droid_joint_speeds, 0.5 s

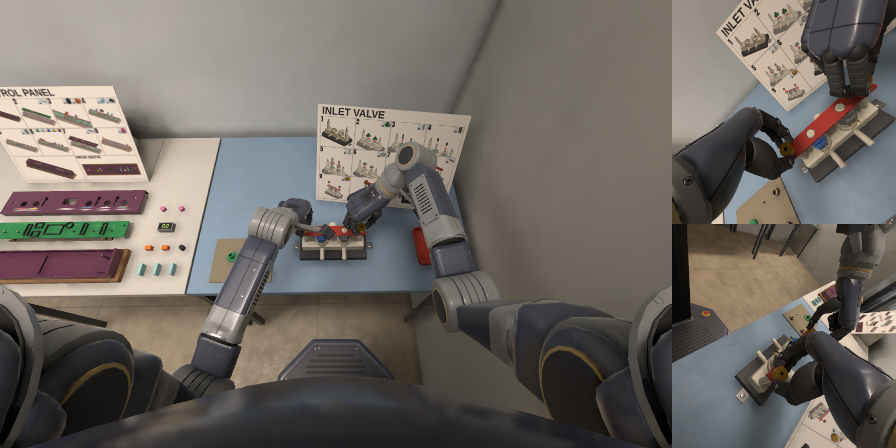R joints 2 29 -13 60 43 -96 -100, 454 -69 130, 0 1 -100, -34 94 1, 15, tips 16 30 124, 24 61 125, 6 60 125, -10 42 56, -22 42 51. L joints -9 0 -10 95 -6 -59 11, 451 87 130, -1 0 -100, -99 17 1, 15, tips 14 -32 124, 25 -62 125, 6 -62 124, -10 -42 56, -22 -41 51. Torso joints 775. Base. Head 0 62. Camera 98 0 817, 47 0 -88, 0 -100 0

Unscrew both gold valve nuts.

[-0.27, 0.59, -0.45, -0.86, -0.03, -0.39, -1.38, 0.99, 0.000, 0.000, 0.000, 0.000, 0.000, 0.000, 0.000, 0.000, 0.000, 0.000, 0.000, 0.000, 0.000, 0.000, 0.000, -0.38, 0.42, -0.22, -0.42, -0.82, -1.02, 2.25, 1.00, 0.004, 0.001, 0.000, 0.000, 0.000, 0.000, 0.000, 0.000, 0.000, 0.000, 0.000, 0.000, 0.000, 0.000, 0.000, 0.000, 0.000, 0.000, 0.000, 0.00, 0.00]
